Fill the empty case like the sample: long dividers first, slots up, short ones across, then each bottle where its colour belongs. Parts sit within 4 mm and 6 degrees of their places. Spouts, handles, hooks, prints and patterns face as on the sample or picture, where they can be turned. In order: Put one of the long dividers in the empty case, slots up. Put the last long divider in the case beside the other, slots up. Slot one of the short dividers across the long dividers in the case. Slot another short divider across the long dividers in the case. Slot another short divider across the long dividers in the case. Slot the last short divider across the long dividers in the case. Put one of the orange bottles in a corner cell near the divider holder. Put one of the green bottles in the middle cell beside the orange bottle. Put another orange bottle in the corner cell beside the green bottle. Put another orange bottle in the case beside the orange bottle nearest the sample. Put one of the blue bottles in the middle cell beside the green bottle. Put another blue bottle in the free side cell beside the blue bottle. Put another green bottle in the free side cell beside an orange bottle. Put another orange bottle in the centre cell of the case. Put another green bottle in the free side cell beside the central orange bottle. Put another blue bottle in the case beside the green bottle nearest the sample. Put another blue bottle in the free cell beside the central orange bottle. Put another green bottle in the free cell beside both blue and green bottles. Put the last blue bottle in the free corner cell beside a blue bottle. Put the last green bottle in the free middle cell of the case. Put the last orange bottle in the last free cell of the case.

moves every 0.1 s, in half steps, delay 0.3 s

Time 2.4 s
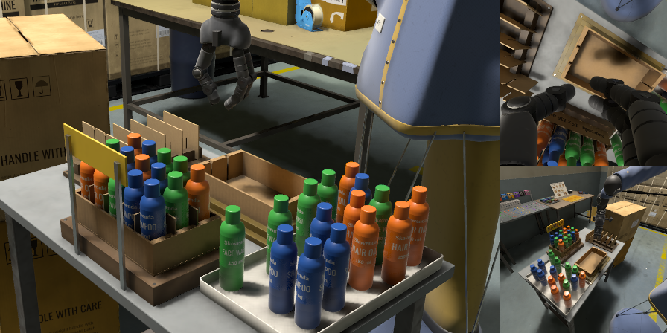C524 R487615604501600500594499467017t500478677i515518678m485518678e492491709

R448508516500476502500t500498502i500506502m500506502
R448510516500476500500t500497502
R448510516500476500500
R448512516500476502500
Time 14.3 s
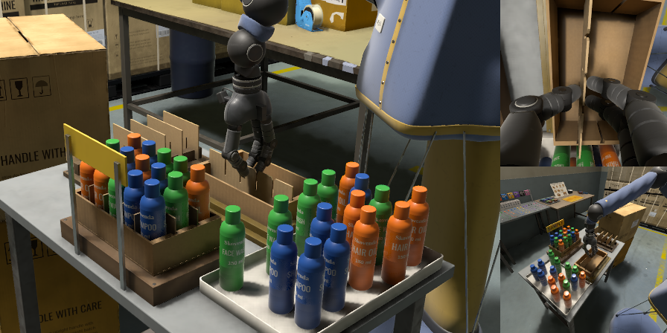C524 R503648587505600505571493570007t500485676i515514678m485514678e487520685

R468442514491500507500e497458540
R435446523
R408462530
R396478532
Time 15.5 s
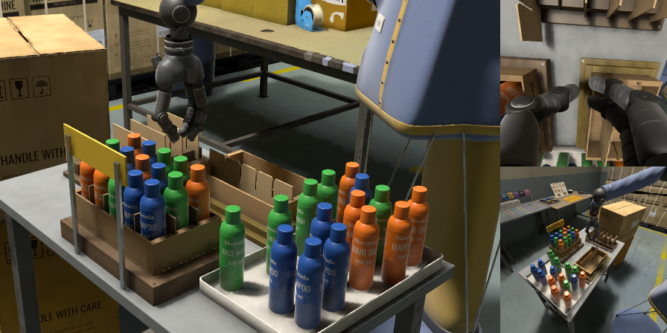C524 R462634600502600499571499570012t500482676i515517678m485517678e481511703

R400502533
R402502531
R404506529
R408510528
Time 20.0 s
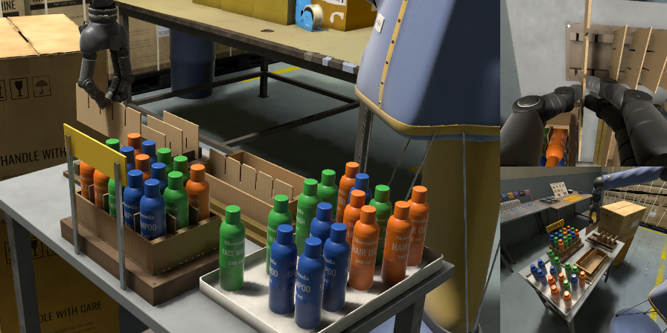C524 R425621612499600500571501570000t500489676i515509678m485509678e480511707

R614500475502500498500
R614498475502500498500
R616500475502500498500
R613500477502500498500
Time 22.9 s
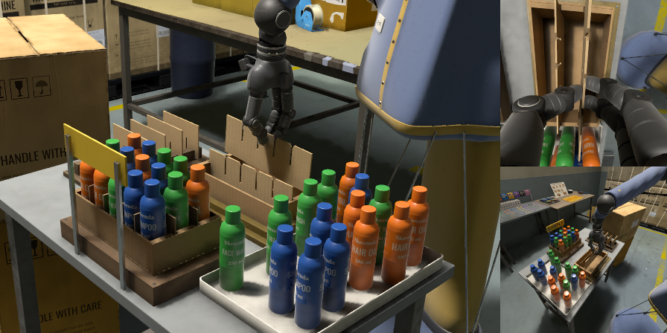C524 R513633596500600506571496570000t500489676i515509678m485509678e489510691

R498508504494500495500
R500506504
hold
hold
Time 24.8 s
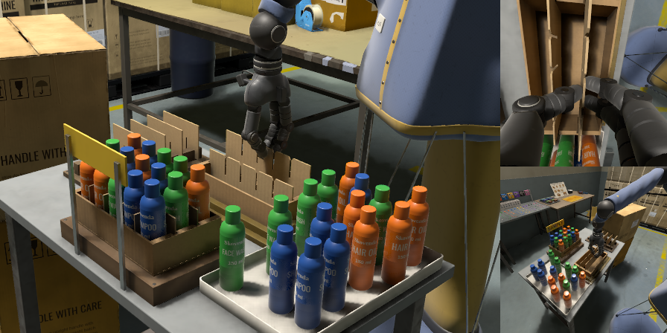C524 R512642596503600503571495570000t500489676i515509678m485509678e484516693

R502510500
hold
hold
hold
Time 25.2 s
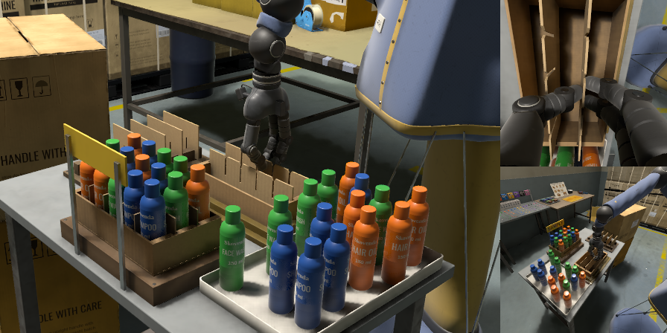C524 R512649596503600502571496570000t500489676i515509678m485509678e482521692

R502496500t500506497i500495498m500495498
Rt500499500i500499500m500499500
R502494500t500498500i500502500m500502500
Rt500498500i500503500m500503500
R502494500t500497500i500504500m500504500
Rt500495500i500505500m500505500
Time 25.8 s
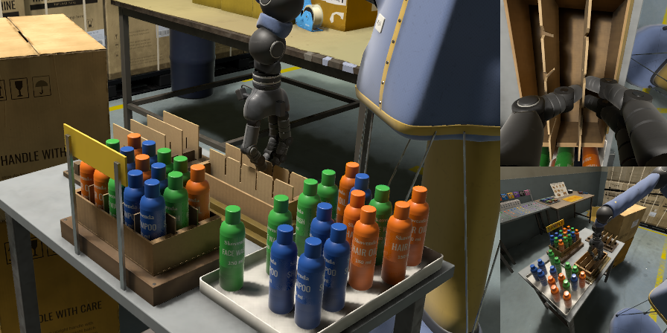C524 R512649596503600502571496570000t500488676i515510678m485510678e482522692

R502496500t500496500m500505500
R502492500i500503500
R502472500498500502500
R499452506495500506500e506464521
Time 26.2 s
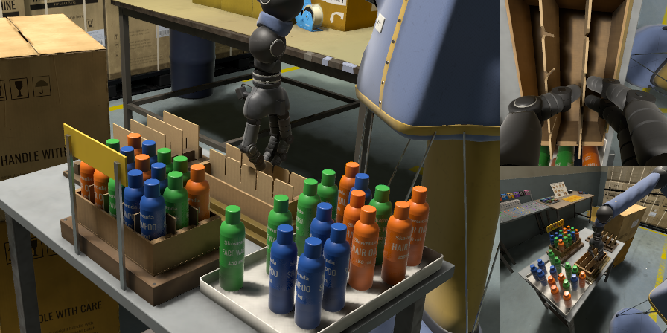C524 R512648596503600502571496570007t500484676i515514678m485514678e482521692

R479442528
R458442553
R441458574
R432474583
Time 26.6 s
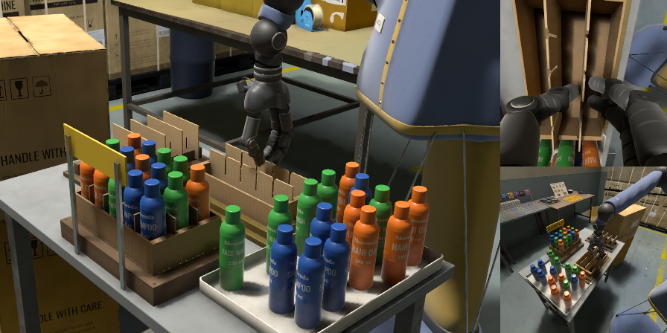C524 R512644597502600501571498570012t500482676i515516678m485517678e483517694

R430486587e473488594
R429492588e477488594
R430494587
R430496587
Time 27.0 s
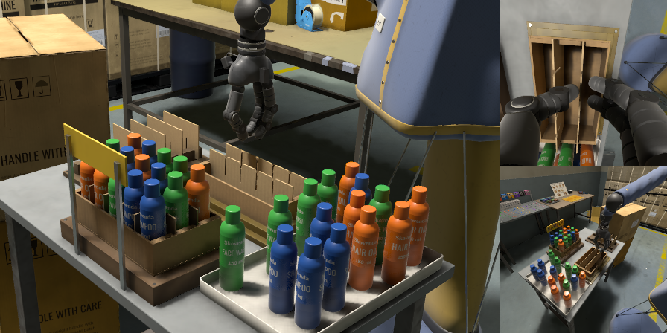C524 R500635610501600500571500570013t500482676i515517678m485517678e478511711

R430498587
R432500585e486500585
R434502583e491500579
R434502581e493502578
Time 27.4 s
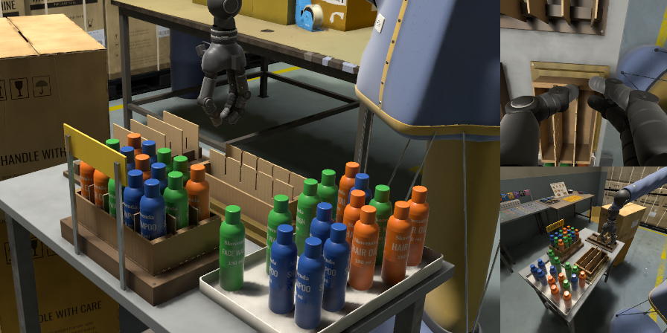C524 R485634629501600499571500570013t500482676i515517678m485517678e473509731

R436506579e493508576
R439510574e494510568
R453518559e492516549
R467522541e492518533
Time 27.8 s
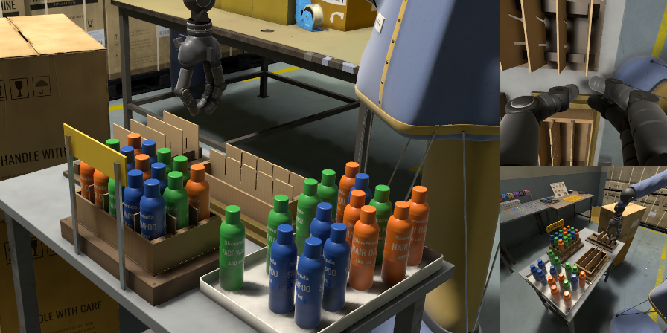C524 R470635647501600499571500570013t500482676i515517678m485517678e471509749

R486516518e492516515
R498504504e498504504
hold
hold
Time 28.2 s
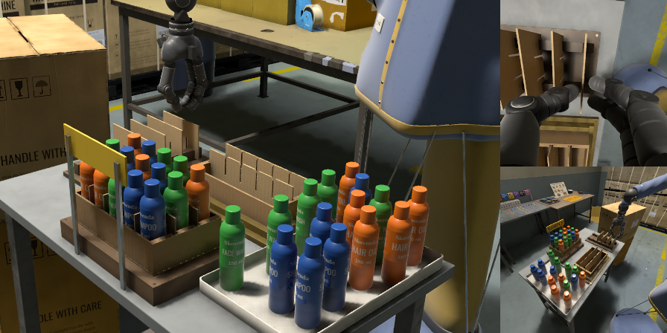C524 R458638660501600499571500570013t500482676i515517678m485517678e470511761

hold
hold
R502498496
hold
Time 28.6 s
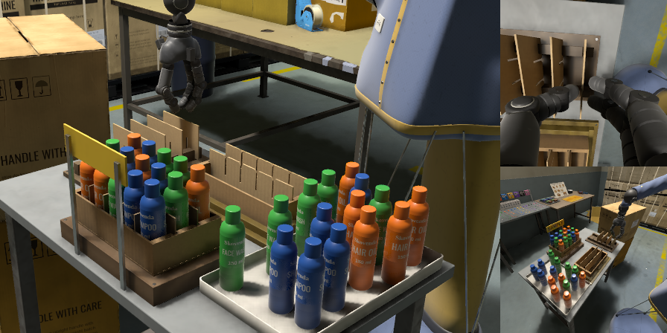C524 R458639661501600500571500570013t500482676i515517678m485517678e470511761

hold
hold
R502520498500502500500
R500540498
R500550498
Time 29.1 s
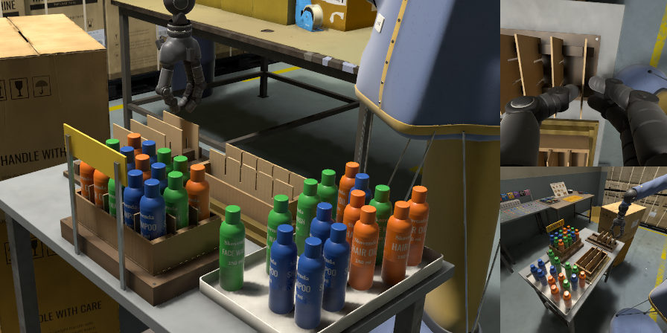C524 R458639660501600500571500570013t500482676i515517678m485517678e470511761

R502540498
R504524498
hold
hold
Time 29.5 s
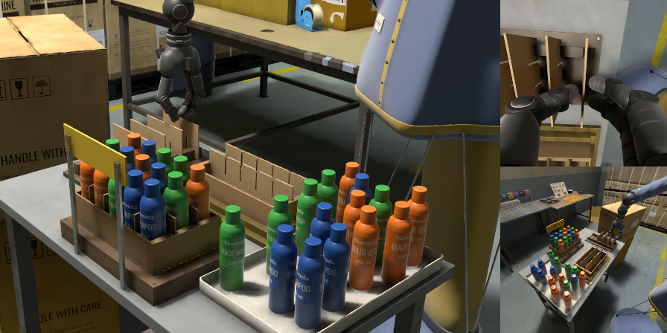C524 R457646660501600500572499570013t500482676i515517678m485517678e467516759

hold
Rt500504500i500496500m500496500
Ri500495500m500495500
Rt500504500i500495500m500495500
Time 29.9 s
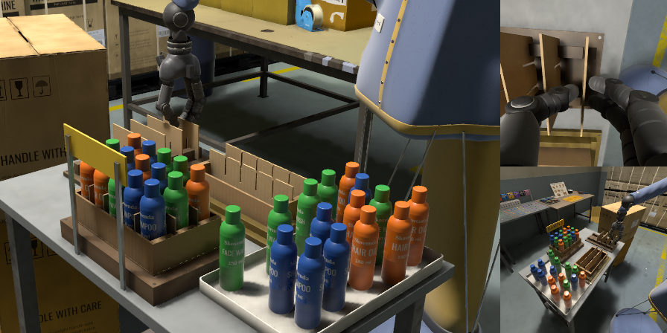C524 R458649660501600500572499570013t500482676i515517678m485517678e466518759

Rt500504500i500495500m500495500
Rt500504500i500495500m500495500
Rt500504500i500495500m500495500
Rt500502499i500498499m500498499
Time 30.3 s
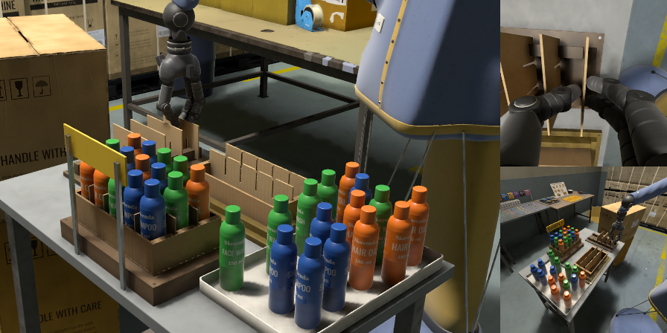C524 R458649660501600500572500570005t500485676i515512678m485513678e466518759

Rt500507496i500494497m500495497
Rt500512494i500491495m500491495
Rt500513494i500490495
Rm500491496
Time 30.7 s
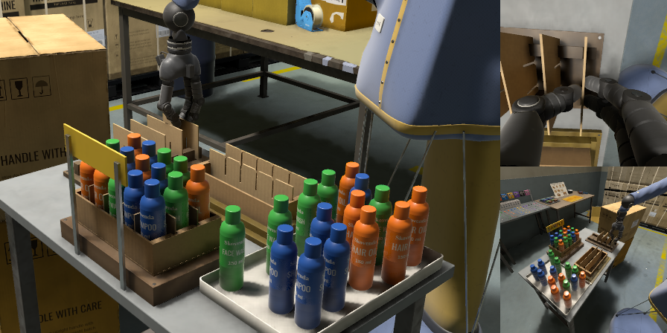C524 R458649660501600500572500570000t500487677i515510679m485510679e466518759

Re493516507
Re488532515
Re484542516
Re482548516
R502480498e497510512
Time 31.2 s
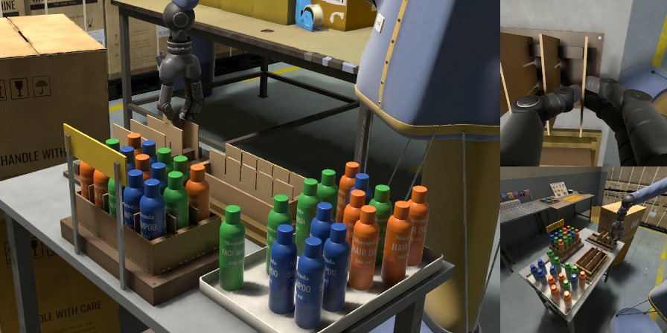C524 R458649660501600500572500570000t500488676i515509678m485509677e466519759

R502448498e513466508
R504416498e521448508
R504398498e525444513
R509396489500494500500e530436501
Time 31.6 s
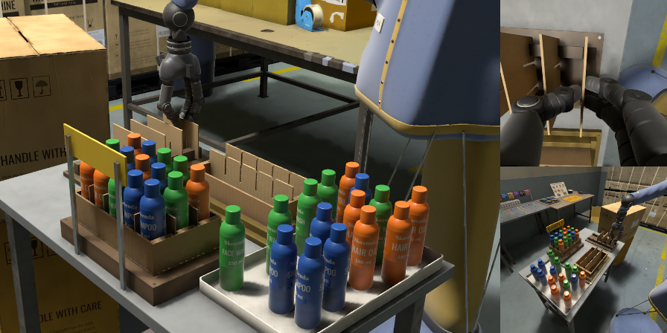C524 R457648660501600500572500569000t500488676i515509678m485509677e464525762

R519406474500486500500e541416479
R533436456500476502500e535428456
R547466439502468502500e521458442
R556492430502464502500e510484433
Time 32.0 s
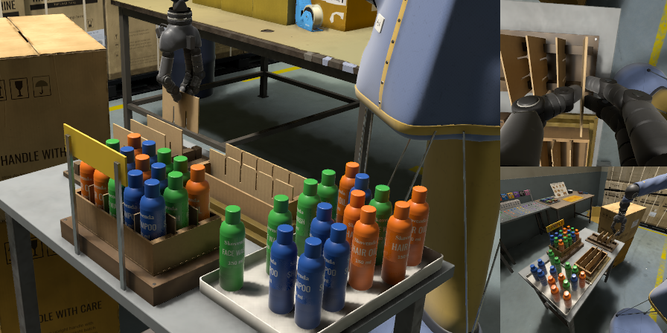C524 R458629660500600499571500571000t500489676i515509678m485509677e470512764

R555498428500462502500e508490432
R554498430500462502500e510490433
R556496430500462500500e512492431
R556498430500462500500
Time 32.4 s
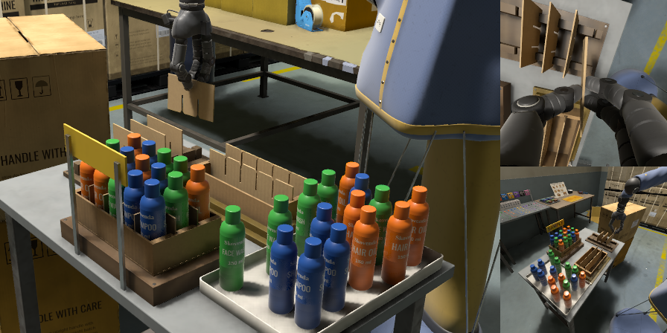C524 R467621648499600500554501584000t500489676i515509678m485509677e476500752

R556498430500462502500
R557498428500462502500
R557498428502462502500
R555498428502462502500e516502427
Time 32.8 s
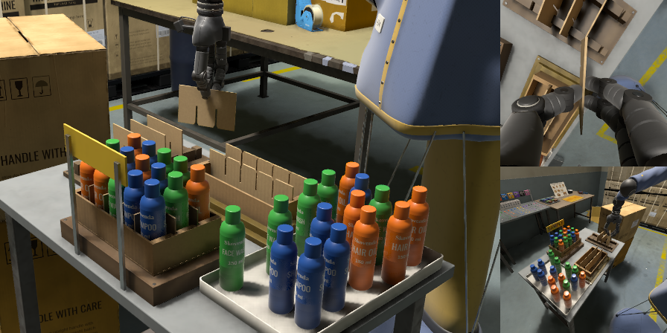C524 R478621634498600500529501596000t500488676i515509678m485509677e479498737

R557498428500462502500e516506429
R556498430500460502500
R556498430502460502500
R556498430502462502500
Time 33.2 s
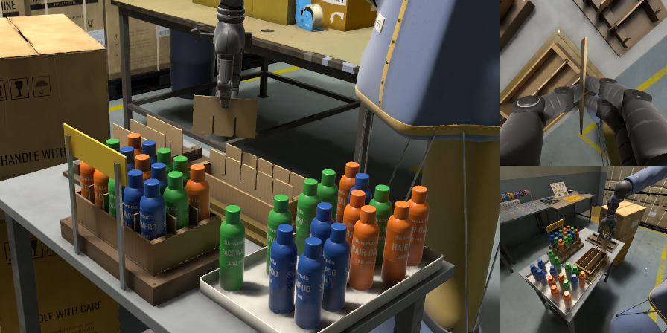C524 R490621619496600500501500600000t500488676i515509678m485509677e484496721

R557498428502462502500
R554498430502462502500
R554498430502462502500
R554500430502462500500
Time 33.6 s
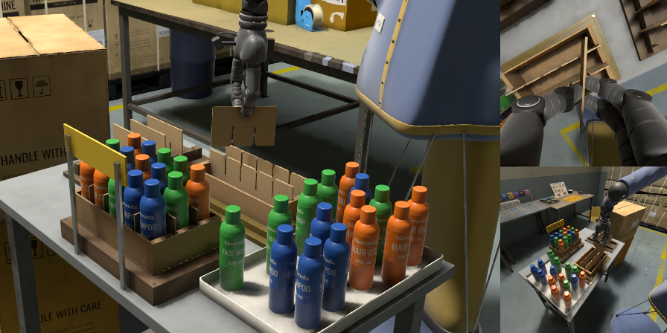C524 R502621605495600500472498596000t500488676i515509678m485509677e490495706

R556498430502462500500
R549502439500466502500
R542508450500474502500
R526508469500484500500e512516469
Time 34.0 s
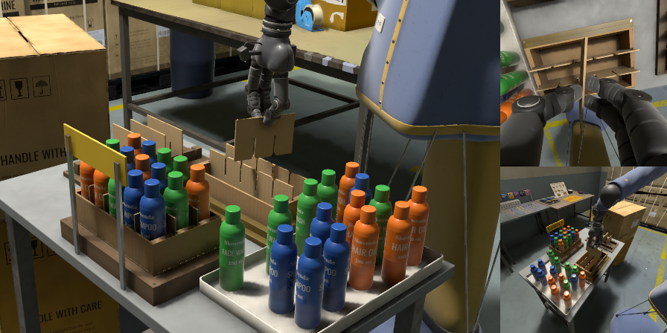C524 R513621590494600501447496585000t500488676i515509678m485509677e500494690

R512504487500492500500e497516488
hold
hold
hold
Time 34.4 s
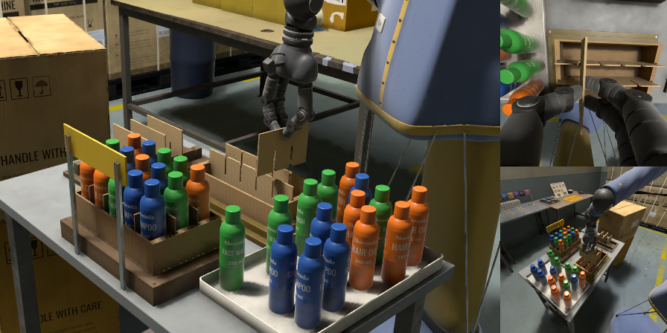C524 R522622579493600500431495572000t500488676i515509678m485509677e508495680

hold
hold
R502496502
R502496504
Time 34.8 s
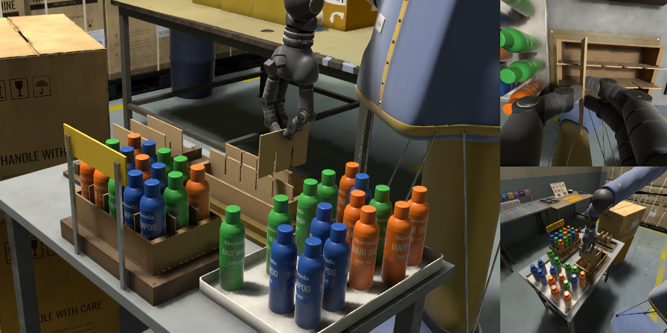C524 R522622579493600500430495572000t500488676i515509678m485509677e507496680

hold
hold
R502500500
R504510500500502502500
R504518502
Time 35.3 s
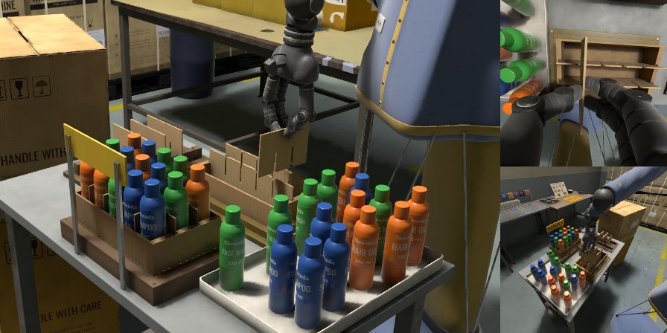C524 R522622579493600500430495572000t500488676i515509678m485509677e507496680

R502524502e487524492
R500526502500500502500e479534494
R502528500e475538493
R502524500e477536493
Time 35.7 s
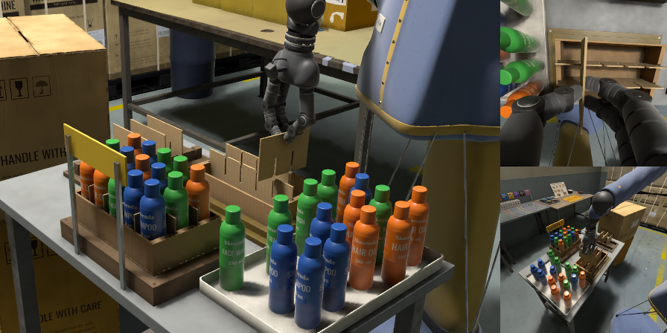C524 R522625579492600500431494572000t500488676i515509678m485509677e507497679

R502514500
hold
hold
hold
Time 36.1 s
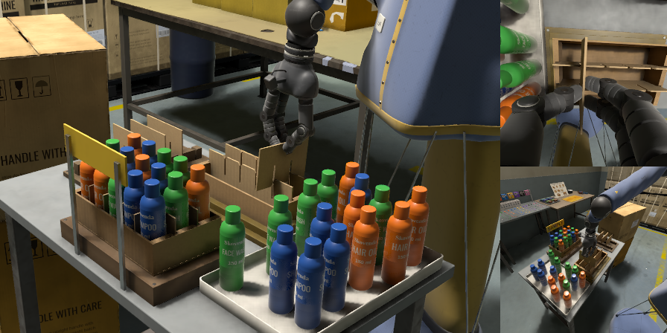C524 R522631579491600500431494572000t500489676i515509677m485509677e502503677

R502504502
R500508502
R502508502500500498500
R506504505
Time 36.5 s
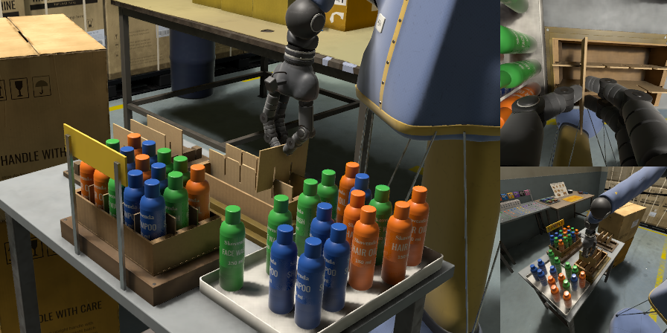C524 R522631579491600500431494572000t500488676i515509677m485509677e502504677

R504504502502500496500
R500504498505500494500
R498506498505500494500
R500506498504500496500
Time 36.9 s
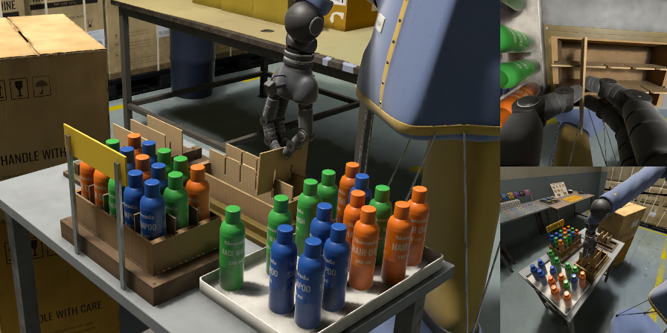C524 R522633579492600500431494572000t500488676i515509677m485509677e501505677

R502504500
hold
hold
hold
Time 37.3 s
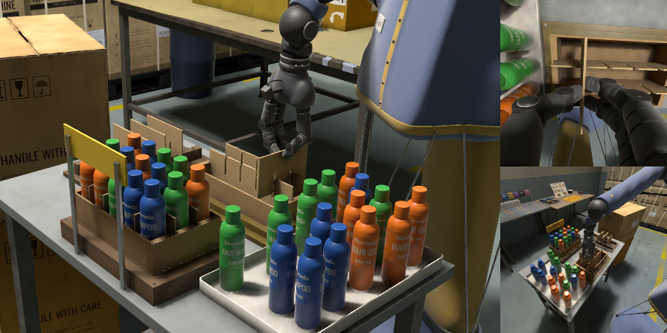C524 R522635579496600504431494572000t500488676i515509677m485509677e501507675

R500508500
R500516500500500498500
R498520498
R498520498500502496500
R500522500
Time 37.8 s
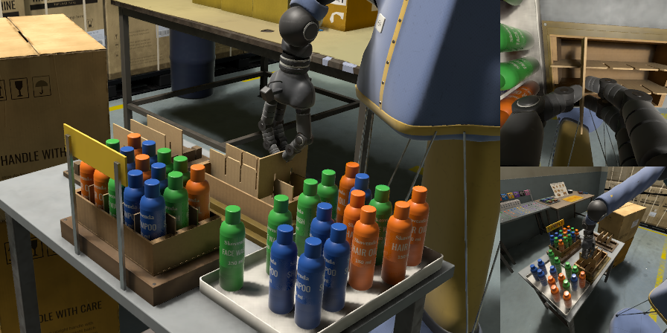C524 R522635579496600504431494572000t500489676i515509677m485509677e501508675

R502522502
R504514502
hold
hold
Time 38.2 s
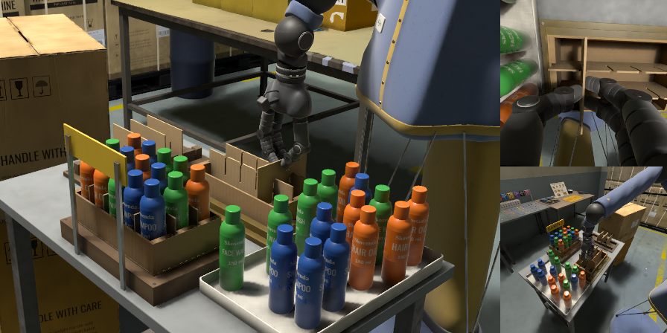C524 R521640578498600504432495573000t500488676i515509677m485509677e500512674

R502498500
Rt500510496i500494498m500493498
R502496500t500503498i500498499m500498499
Rt500499500i500501500m500501500
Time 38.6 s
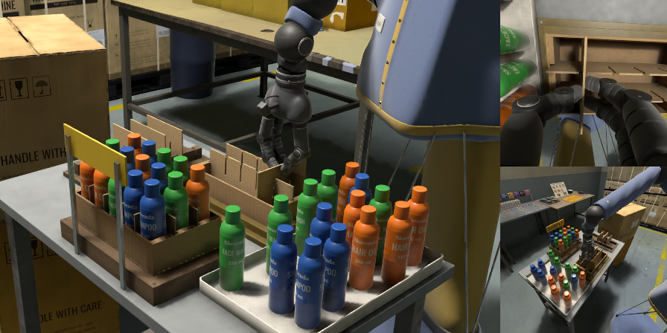C524 R521642578498600504432495573000t500488676i515509677m485509677e499513674

R502494502t500498500i500502500m500502500
Rt500497500i500503500m500503500
R502494502t500496500i500504500m500504500
hold
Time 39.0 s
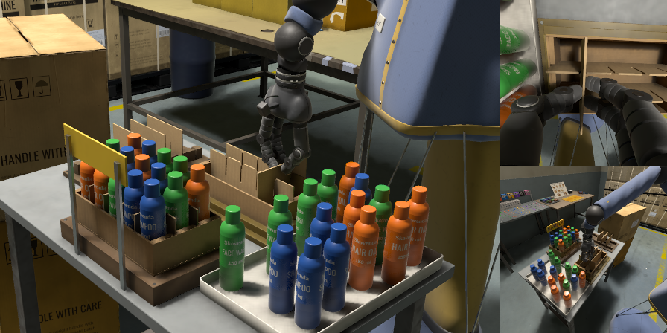C524 R521642578498600504432496573000t500487676i515510678m485510678e499513673

R502494500i500504500m500504500
R502494500t500499500i500503500
R502484500498498500500t500499500
R502476502494498497500
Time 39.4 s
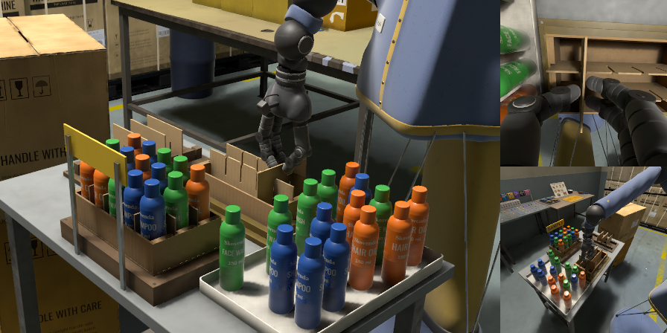C524 R521641578498600504432496573008t500483676i515513678m485514678e499513674

R500472504493498495500i500501500
R500476504494498495500
R500486502
R502494500
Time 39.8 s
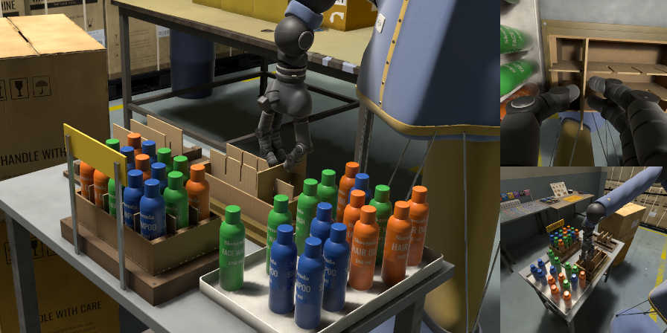C524 R522639578499600502431497572012t500482676i515516678m485516678e499511676

hold
hold
Rt500503500i500496500m500496500
R502500502t500504500m500495500
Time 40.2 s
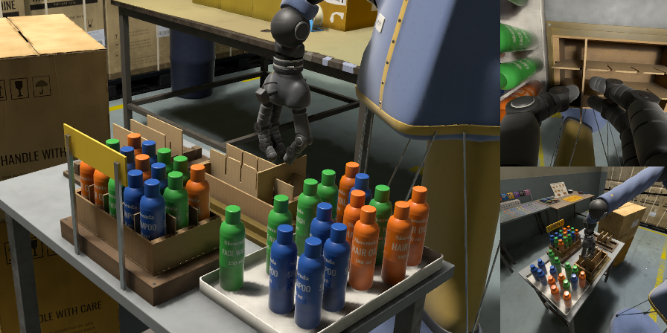C524 R521636578501600500430501572012t500482676i515517678m485517678e497510679

Ri500495500
R502500500t500504500i500495500m500495500
R500500502t500504500i500495500m500495500
R500502502t500504500i500495500m500495500
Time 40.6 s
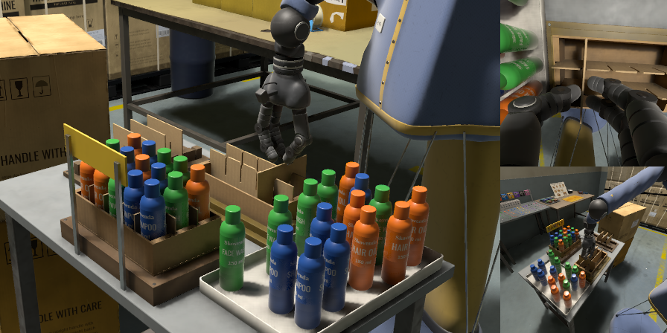C524 R521636579501600500430500572006t500485676i515514678m485513678e497510679

R500506502t500504500
R500512502t500501499
R500518502t500505498i500495498m500495498
R502522502t500509496i500492497m500492497
